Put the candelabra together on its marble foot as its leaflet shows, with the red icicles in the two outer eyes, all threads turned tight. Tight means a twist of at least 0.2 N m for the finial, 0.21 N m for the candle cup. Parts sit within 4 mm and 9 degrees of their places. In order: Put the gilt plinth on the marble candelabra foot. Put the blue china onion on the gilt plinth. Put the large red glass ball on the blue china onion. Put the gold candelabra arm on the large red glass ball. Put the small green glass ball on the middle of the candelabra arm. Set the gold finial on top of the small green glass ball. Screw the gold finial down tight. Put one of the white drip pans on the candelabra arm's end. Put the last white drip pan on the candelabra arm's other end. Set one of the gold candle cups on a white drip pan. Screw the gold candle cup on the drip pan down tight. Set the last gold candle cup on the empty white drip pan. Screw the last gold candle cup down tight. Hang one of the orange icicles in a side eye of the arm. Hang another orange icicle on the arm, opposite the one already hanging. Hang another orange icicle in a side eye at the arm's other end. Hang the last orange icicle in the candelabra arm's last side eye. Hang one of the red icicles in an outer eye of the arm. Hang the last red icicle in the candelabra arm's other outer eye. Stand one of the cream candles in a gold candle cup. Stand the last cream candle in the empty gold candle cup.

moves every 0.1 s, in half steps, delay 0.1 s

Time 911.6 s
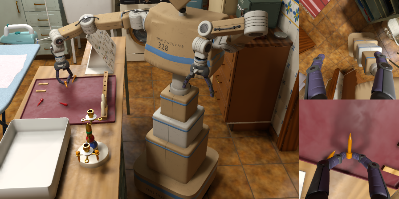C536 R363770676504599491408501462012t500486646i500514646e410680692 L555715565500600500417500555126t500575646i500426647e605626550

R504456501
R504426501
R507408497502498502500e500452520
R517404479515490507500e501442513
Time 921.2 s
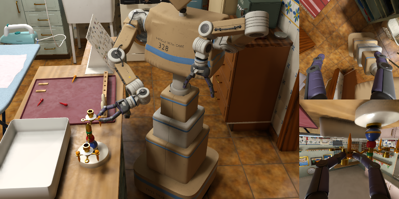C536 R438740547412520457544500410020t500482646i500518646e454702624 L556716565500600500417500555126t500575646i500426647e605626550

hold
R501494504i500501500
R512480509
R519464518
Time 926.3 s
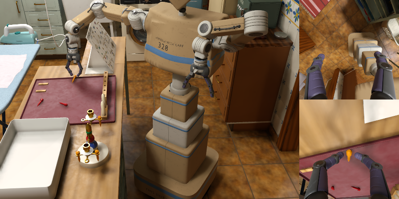C536 R376767691496598482597500476027t500478646i500522646e422671726 L555715565500600500417500555126t500575646i500426647e605626550

hold
hold
Rt500505500i500495500
hold
hold
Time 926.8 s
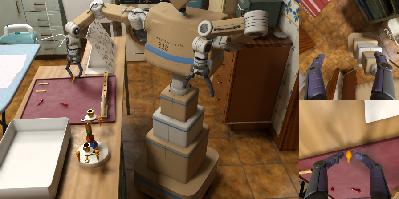C536 R376768691495598482597500476024t500480646i500520646e422671726 L555715565500600500417500555126t500575646i500426647e605626550

Rt500505500i500495500
Rt500505500i500495500
hold
Rt500501500i500499500
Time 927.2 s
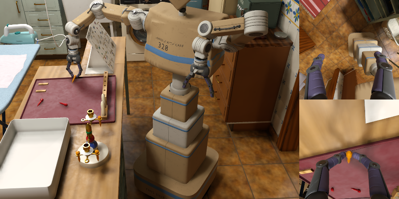C536 R376767691495598482597500476014t500485646i500515647e422671726 L555715565500600500417500555126t500575646i500426647e605626550

Rt500504498i500493497
Rt500508496i500487494
Rt500511496i500484493
Rt500510496
Rt500510496i500485494
hold
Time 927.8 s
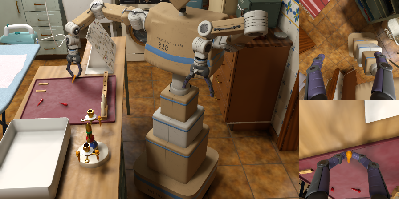C536 R376768691495598482597500476011t500486645i500514646e422671726 L555715565500600500417500555126t500575646i500426647e605626550

hold
R502476500
R502452500
R504420501
R504402501
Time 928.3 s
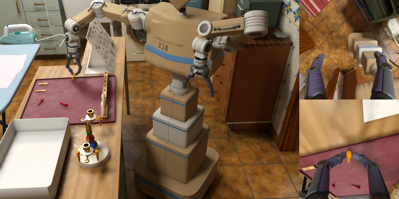C536 R376759691495598481597500476011t500486645i500514646e424669729 L555715565500600500417500555126t500575646i500426647e605626550

R502394500
R502402500
R504422499e497486493
R504448499e496482491
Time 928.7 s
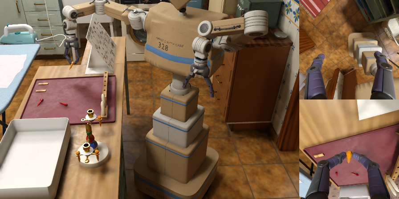C536 R376741691495598481597501476011t500486645i500514646e425666730 L555715565500600500417500555126t500575646i500426647e605626550

R502472498
hold
hold
hold
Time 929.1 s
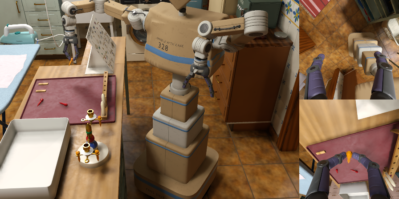C536 R376736691495598482597500476011t500486645i500514646e425664730 L555715565500600500417500555126t500575646i500426647e605626550

B501500504
R504496501 B506502517
B513504534
B519506550
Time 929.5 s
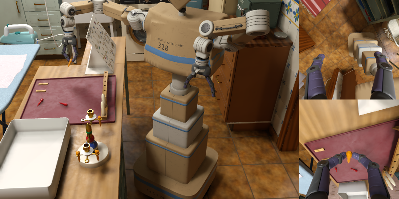C536 R374736681496598481598500481011t500486645i500514646e420664721 L559715564500600500414500551126t500575646i500426647e609626551

B524508562
B525508565
B524508561
B521507553
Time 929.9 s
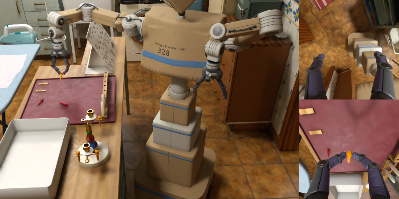C536 R369736644499598481600500497011t500486645i500514646e410664696 L570716557500600500407500537126t500575646i500426647e620626553

B515505540
B508502523
B506499514
R502498505 B510495521
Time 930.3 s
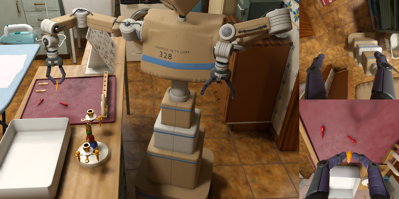C536 R369736621501598481600500507011t500486645i500514646e403664672 L578715556500600500404500527126t500575646i500426647e630626556

B517491537
B524488552
B529486562
B530486565
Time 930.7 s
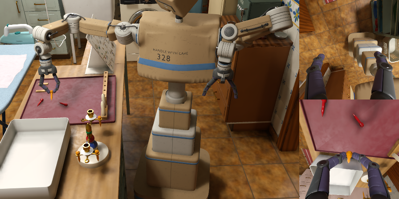C536 R365737589504598481598500521011t500486645i500514646e392664645 L581715553500600500401500514126t500575646i500426647e633626561

B527487560
B523488550
B515492532
hold
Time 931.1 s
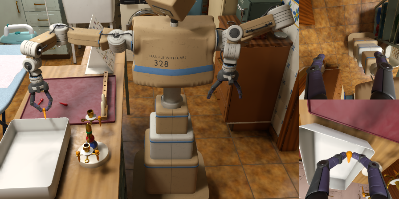C536 R366736558506598482594500533011t500486645i500514646e386664620 L585716552500600500400500500126t500575646i500426647e635626567

hold
hold
hold
hold
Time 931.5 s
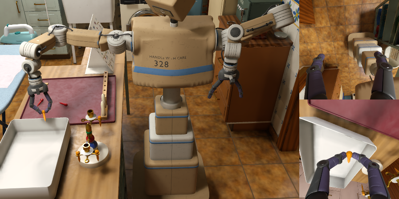C536 R367736556506598482594500535011t500486645i500514646e385664615 L586715552500600500400500499126t500575646i500426647e636626568

R511490500504516501500
R523480506511532503500
R534470509517546503500
R541468508521554502500
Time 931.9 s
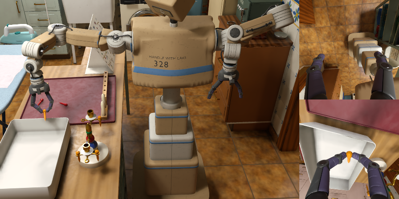C536 R369734556503599487598500520011t500486645i500514646e386662615 L585715552500600500400500499126t500575646i500426647e635626568

R547466508524564499500
R556464509527574496500e524422447
R566462514528582492500e532416444
R573464515529582486500e536424448
